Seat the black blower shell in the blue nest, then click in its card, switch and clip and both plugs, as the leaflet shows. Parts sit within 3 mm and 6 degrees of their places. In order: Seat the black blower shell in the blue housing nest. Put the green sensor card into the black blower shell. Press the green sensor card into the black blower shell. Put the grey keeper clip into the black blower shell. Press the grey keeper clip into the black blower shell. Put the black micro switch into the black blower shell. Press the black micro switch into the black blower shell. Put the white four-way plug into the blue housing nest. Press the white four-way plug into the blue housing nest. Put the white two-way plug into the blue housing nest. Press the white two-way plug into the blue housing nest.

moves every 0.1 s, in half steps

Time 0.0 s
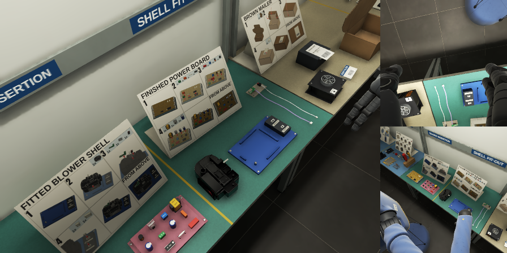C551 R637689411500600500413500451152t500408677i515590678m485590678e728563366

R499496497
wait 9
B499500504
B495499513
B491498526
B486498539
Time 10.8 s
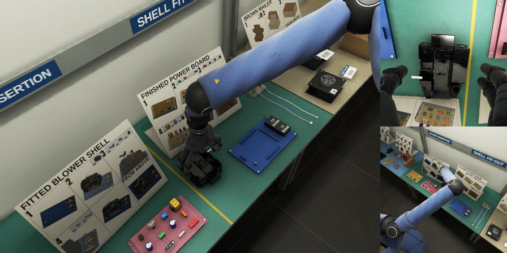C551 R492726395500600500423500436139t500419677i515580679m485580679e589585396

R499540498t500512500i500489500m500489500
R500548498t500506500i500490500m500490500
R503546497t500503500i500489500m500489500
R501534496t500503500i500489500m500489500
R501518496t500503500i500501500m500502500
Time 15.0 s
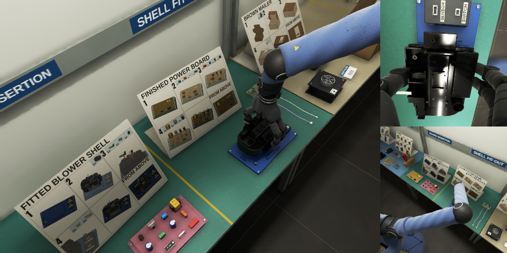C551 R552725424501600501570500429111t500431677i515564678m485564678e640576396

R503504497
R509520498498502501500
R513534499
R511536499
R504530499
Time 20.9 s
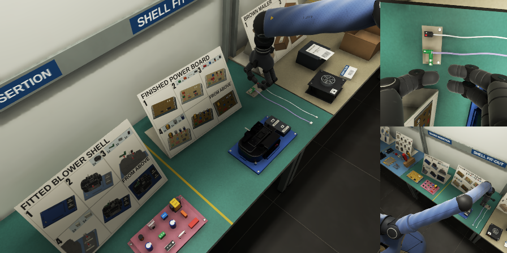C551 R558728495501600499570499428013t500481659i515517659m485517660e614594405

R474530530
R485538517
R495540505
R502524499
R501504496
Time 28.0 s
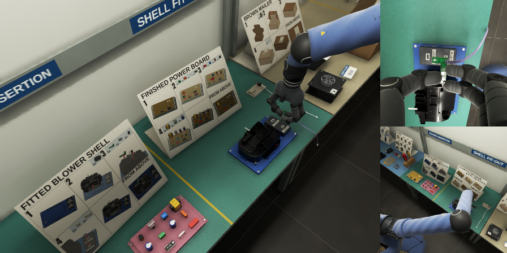C551 R573721437500600501569501428004t500486658i515512660m485512660e653570390

R432494419e466504510
R426494425e458504512
R418494434e445504513
R409494452e433506514
R403494469e422508513
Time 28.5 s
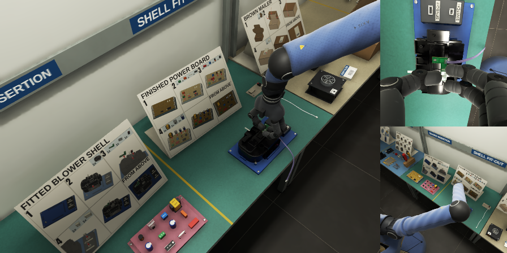C551 R551721420500600501570501428004t500486658i515512660m485512660e639569391

R403496486e417508512
R413502492e423512511
R447520497e449522516
R482532499e477528519
R500522500e496524516
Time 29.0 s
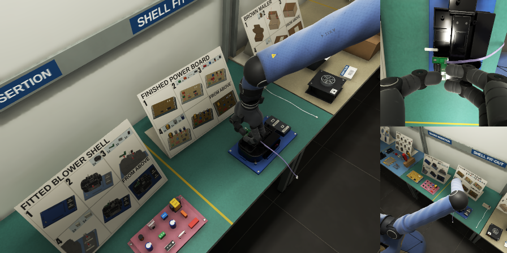C551 R536726419500600500570500428004t500486658i515512660m485512660e622571394

Re502514509
R501496496
hold
hold
hold
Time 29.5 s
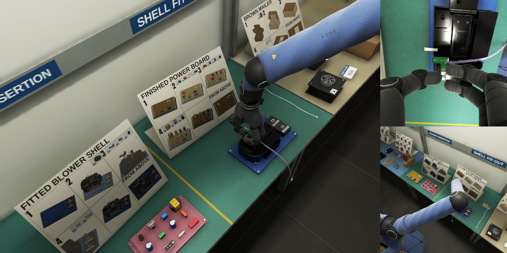C551 R536726419499600500570501428004t500486658i515512660m485512660e622572394

R502498499
hold
hold
R500496498
hold
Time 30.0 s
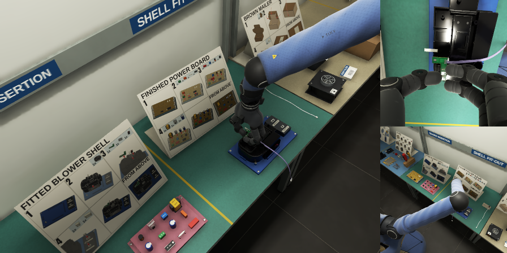C551 R536726419499600500570501428004t500486658i515512660m485512660e622572394

R500498498500502500500
R501504496
R501510496
R501512496t500505497i500496497m500497499
R501508496
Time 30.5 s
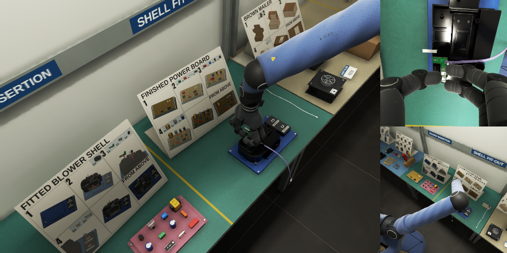C551 R536729419499600500569500428004t500486658i515512660m485512660e621574395

hold
R500498498
hold
hold
hold
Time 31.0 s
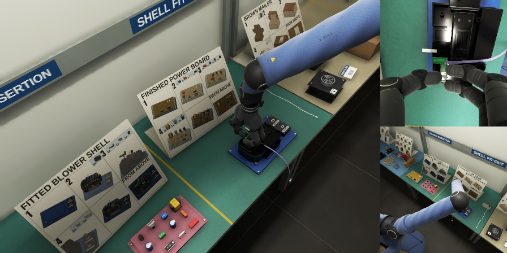C551 R536729419499600500569500428004t500486658i515512660m485512660e621574395

Rt500504498i500497498m500498499
Rt500501500i500499500m500499500
Rt500499500i500501500m500501500
Rt500497500i500503500m500503500
Rt500496500i500504500m500504500
Rt500495500i500505500m500505500
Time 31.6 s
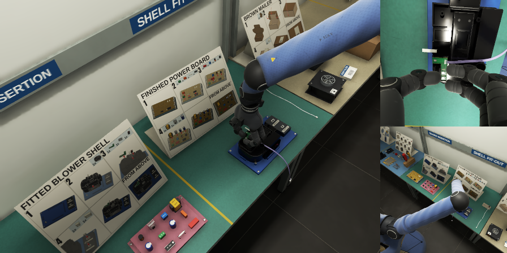C551 R536729419499600500569500428009t500483658i515514660m485514660e621574395

Rt500496500m500504500
Rt500498500
hold
Ri500501500
hold
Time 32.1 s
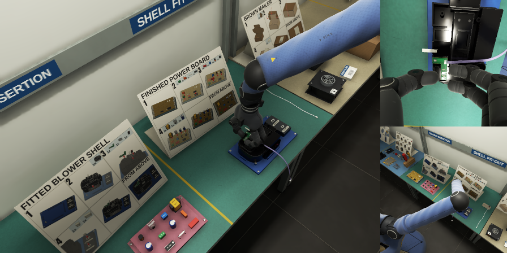C551 R536729419499600500569500428016t500480658i515518660m485518660e621574395

hold
R500494498500500502500
R498486501492500508500
R497478505485500517500
R498480510480500522500
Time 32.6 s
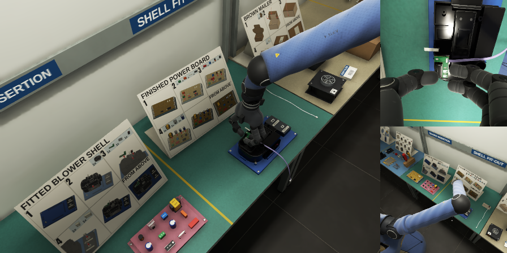C551 R535727420493600495569501428016t500480658i515518660m485518660e629576397

R497488512475498525500
R493492511475498525500
R494492509480500522500
R495492503488500514500
hold
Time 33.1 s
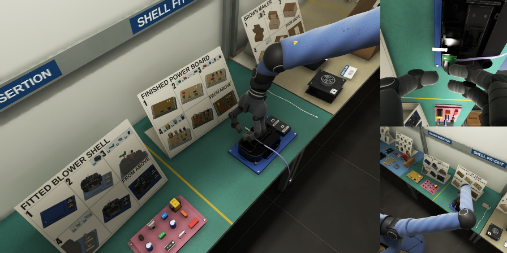C551 R533725422476594477570500428016t500480658i515518660m485518660e645589402

R499496496
hold
hold
R502506499
R502512499500502500500
